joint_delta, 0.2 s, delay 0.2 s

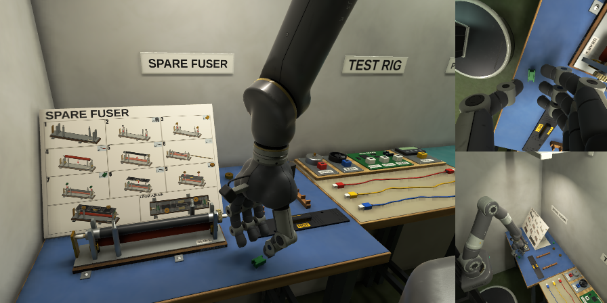R joints -22 28 4 130 -12 25 3, 423 173 72, 0 0 -100, 93 36 0, 26, tips 0 -25 176, 30 23 178, 0 23 178, -30 23 178. Torso joints 792. Camera 30 351 440, 89 -23 -39, -24 -97 3

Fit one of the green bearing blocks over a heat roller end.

R491556488490510448528490t500507500i500493500m500493500r500493500
